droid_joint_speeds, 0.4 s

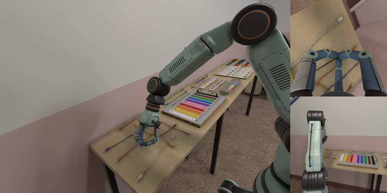R joints -20 13 107 38 44 -36, 418 283 54, -1 53 -85, 88 41 24, 4, tips 0 -10 133, 6 4 131, -11 6 133. Torso joints 87. Base. Camera 53 584 495, 66 -62 -42, -72 -69 -9

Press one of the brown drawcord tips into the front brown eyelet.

[-0.06, -0.33, -0.20, -0.41, 0.31, 1.25, 1.00, 0.000, 0.000, 0.000, 0.002, 0.000, 0.003, 0.000, 0.000, 0.000, 0.000, 0.000, 0.000, 0.000]
